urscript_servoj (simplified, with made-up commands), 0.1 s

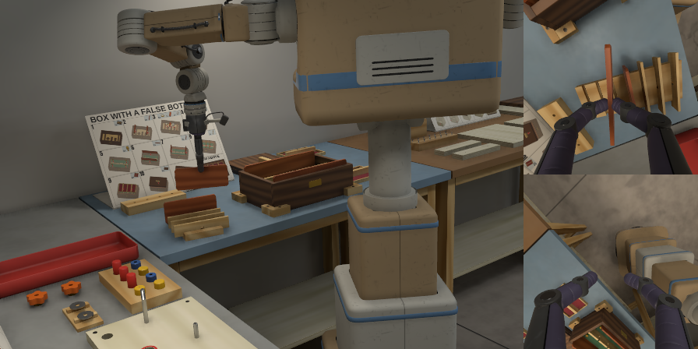R joints 116 35 -115 133 -69 9 15, 291 -236 1073, 0 -1 -100, -99 16 0, 34, tips 0 -25 146, 0 25 147. L joints 93 83 -114 119 -71 -10 130, 245 465 962, 0 0 -100, -100 -10 0, 0, tips 0 8 145, 0 -8 145. Torso joints 630. Base. Camera -1377 325 1381, 96 -2 -27, -3 -100 -7
right: servoj([2.0294, 0.6038, -2.0052, 2.3189, -1.2048, 0.1596, 0.2553])
right: rq_move(186)
right: set_thumb([0.000, -0.025, 0.146])
right: set_index([0.000, 0.025, 0.147])
left: servoj([1.6233, 1.4400, -1.9867, 2.0791, -1.2427, -0.1763, 2.2773])
left: rq_move(255)
left: set_thumb([0.000, 0.008, 0.145])
left: set_index([0.000, -0.008, 0.145])
set_torso([0.630])
set_base([0.000, 0.000, 0.0000])

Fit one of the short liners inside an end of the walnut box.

right: servoj([2.0215, 0.6025, -2.0085, 2.3185, -1.2022, 0.1495, 0.2554])
right: set_thumb([0.000, -0.026, 0.147])
right: set_index([0.000, 0.026, 0.147])
left: servoj([1.6464, 1.2888, -1.9888, 2.1574, -1.2651, -0.1787, 2.2698])
left: set_thumb([0.000, -0.019, 0.128])
left: set_index([0.000, 0.030, 0.117])
set_torso([0.633])
set_base([0.000, 0.000, -0.0001])
